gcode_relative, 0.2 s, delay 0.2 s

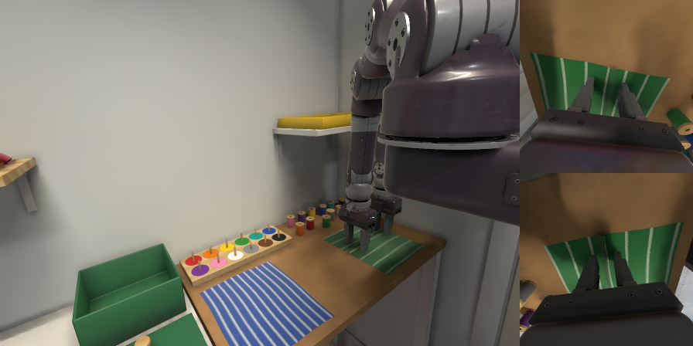R 347 -226 822, 1 0 -100, -100 0 -1, 29. L 347 -83 822, 0 0 -100, 100 -1 0, 44. Base. Camera -58 519 1246, 81 -52 -25, -55 -83 -7

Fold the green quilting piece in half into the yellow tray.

T1 G91 G1 X0.0 Y0.0 Z0.0 A0.0 B0.0 C0.0 S58.3
T2 G91 G1 X0.0 Y0.0 Z0.0 A0.0 B0.0 C0.0 S58.2
